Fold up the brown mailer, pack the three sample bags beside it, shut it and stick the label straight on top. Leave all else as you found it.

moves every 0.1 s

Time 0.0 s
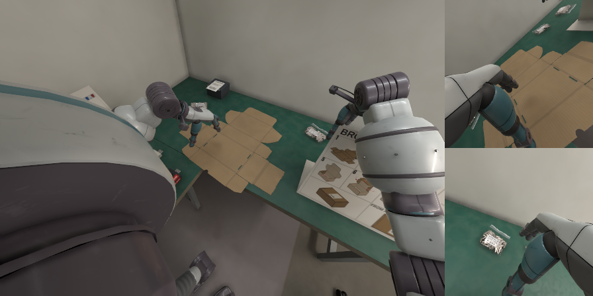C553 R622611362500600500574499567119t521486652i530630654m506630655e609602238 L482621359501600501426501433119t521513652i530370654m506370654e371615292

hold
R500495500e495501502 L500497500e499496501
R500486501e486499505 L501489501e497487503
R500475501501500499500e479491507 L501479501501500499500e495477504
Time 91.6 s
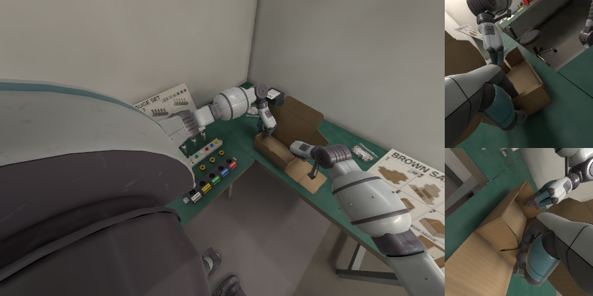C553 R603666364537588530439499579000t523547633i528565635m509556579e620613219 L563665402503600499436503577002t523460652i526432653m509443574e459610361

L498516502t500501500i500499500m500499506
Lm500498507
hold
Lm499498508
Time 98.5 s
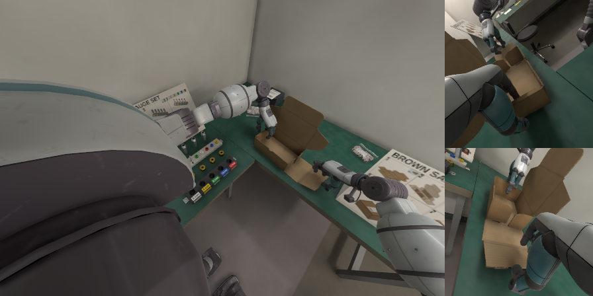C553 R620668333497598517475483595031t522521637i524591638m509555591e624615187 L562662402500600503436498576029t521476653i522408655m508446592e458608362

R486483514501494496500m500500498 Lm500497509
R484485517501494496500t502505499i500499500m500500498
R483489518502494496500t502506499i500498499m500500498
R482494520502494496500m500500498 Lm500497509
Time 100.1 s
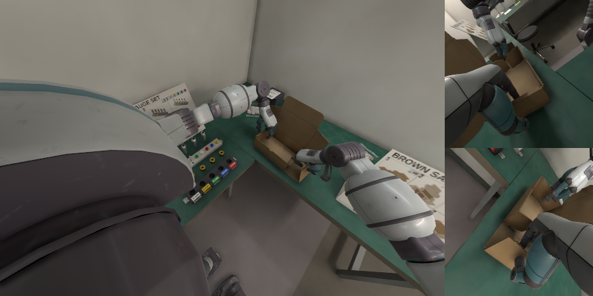C553 R606666345537593501440522577008t524537631i527578633m509554586e625607215 L562662402500600503436498576029t521476653i522408655m509446592e458608362

R497498504493500496500t501506499i501495500m500500499
Rt501508498i501495499m500500499
Rt501508498i501495499m500500499
R501500502t501508498i501495499m500500499
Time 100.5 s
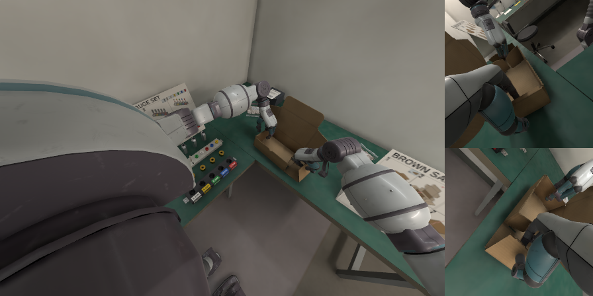C553 R606666345539592498441527576000t525543631i528572632m509555585e625605220 L562662402500600503436498576029t521476653i522408655m509446592e458608362

R498488505498500498500t500508498i500495499m500500499e504490509 Lm499499509
R494473509496500497500t500508498i500494499m500500499
R489466516495500496500t500508498i500494499m500500499
R485470521495501497500t501509497i501493498m500500499 Lm500498509
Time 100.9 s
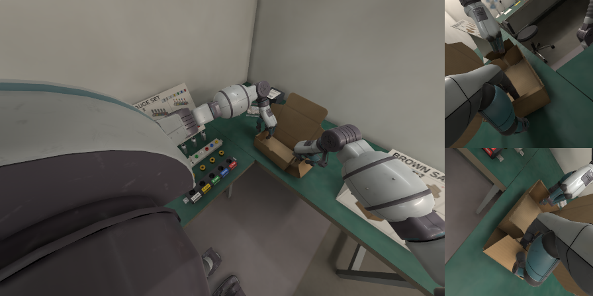C553 R603655349543590493442533574000t525547631i528568633m509555584e626600226 L562662402500600503436498576028t521476653i522408655m508447593e458608362

R481476527495500497500t501511496i501492497
R478481530496500498500t501512495i502490496m500500499
R476488534497500498500t501513494i502489495
R476495533497500498500m500500499
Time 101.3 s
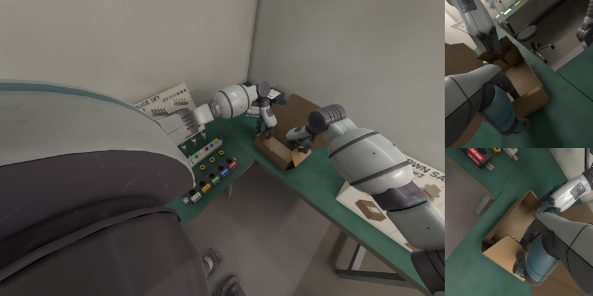C553 R593647361546588489444539573000t525548632i528568634m509555583e621595242 L562662402500600503436497577029t521476653i522408655m509447593e458608362

R484500523t502514493i502487493
R494502511t502515492i503487492m500501499 Lm499497508
hold
R503502500
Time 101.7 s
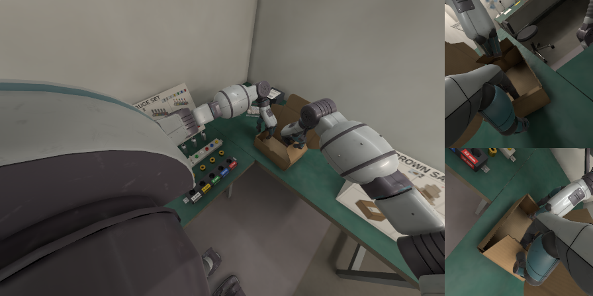C553 R590646364547587487444541573000t524548632i528568634m509555582e617594249 L562662402500600503436497577029t521476653i522408655m508446593e458608362

R509502491504499504500t503516491i503485491m500500499
R518501481508499507500 Lm500498507
R524501472511500509500e524513445
R524501472511500509500t503518491i503484490m500500499
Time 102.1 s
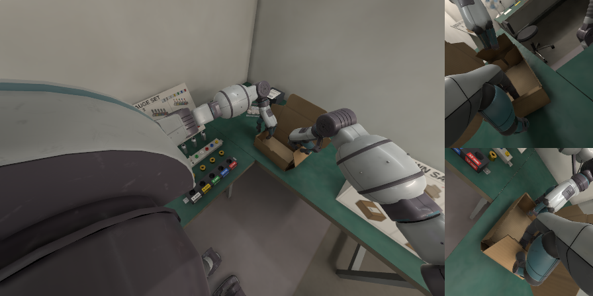C553 R597646356539592498442527577000t525548632i529567634m509555581e623597235 L562662402500600503436498577029t521476653i522408655m509446593e458608362

R516502482508499507500
R506502494503499503500t503519490i503484490m500500498 Lm499498506
R501501502
Rt503520488i504483489
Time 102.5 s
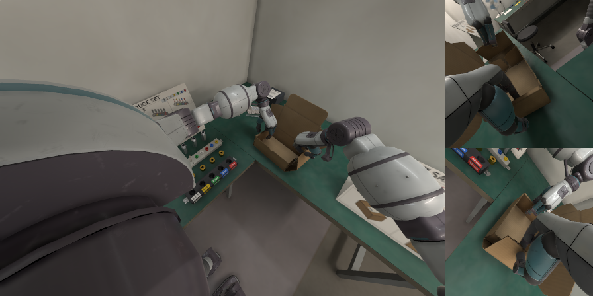C553 R600646353536593502440521577000t525548633i528567634m509555579e627599225 L562662402500600503436498577029t521476653i522408655m508446592e458608362

hold
Rt503518491i503484491 Lm500499507
Rt502509501i500496506m500500501
Rt500487517i496522520m500499505
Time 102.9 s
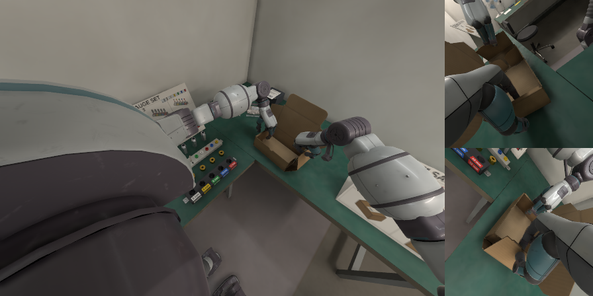C553 R599646353536593502440521577000t525548636i528567639m509555580e627599226 L562662402500600503436498576029t521476653i522408655m508446592e458608362

Rt497458521i494552520m500500507
Rt496444515i495558510m500501509
Rt498452503i498538499m500500508 Lm500499507
Rt499475497i499515496m500500507
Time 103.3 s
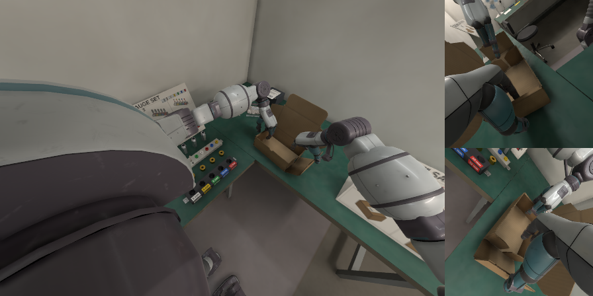C553 R600646353536593502440521577076t522494654i522625654m509555590e627599226 L562662402500600503436498577029t521476653i522408655m509446592e458608362

Rt500489498i500505498m500499504
Rt499495499
Ri500502500 Lm500500507
hold
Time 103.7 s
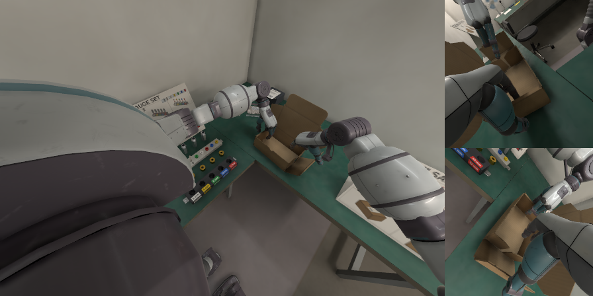C553 R600646353536593502440521577085t521487652i522630653m509554593e627599226 L562662402500600503436498577029t521476653i522408655m509446592e458608362

hold
hold
R503493497503500503500t500502501i500499501
R506484492507500506500i500497501 Lm499499507
